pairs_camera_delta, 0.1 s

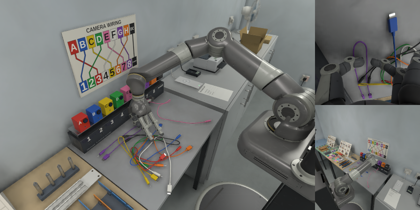R -88 122 991, 3 87 48, 70 33 -64, 15, tips 0 -20 158, 30 124 157, 0 18 160, -30 119 162. Base. Camera 1558, 1 -80 -60

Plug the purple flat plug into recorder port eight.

position x=+0 y=+5 z=+4 rotation rx=+0.1 ry=-0.1 rz=+0.1 grip=+1 thumb thumb_x=+0 thumb_y=+0 thumb_z=+0 index index_x=+0 index_y=+0 index_z=+0 middle middle_x=+0 middle_y=+0 middle_z=+0 ring ring_x=+0 ring_y=+6 ring_z=-6 | base forward=+0 left=+0 turn_left=+0.0
